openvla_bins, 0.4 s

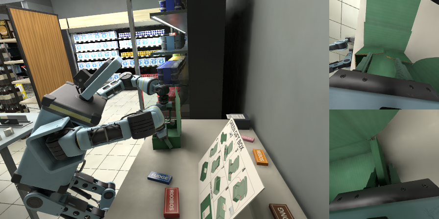R 33 210 1074, 47 82 32, 1 36 -93, 26. L 2 65 1287, 7 93 35, 100 -5 -6, 63. Base. Camera 604, -7 -93 -35

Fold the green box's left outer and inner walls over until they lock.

121 124 126 127 110 174 60 118 112 124 129 162 141 232 128 128 128
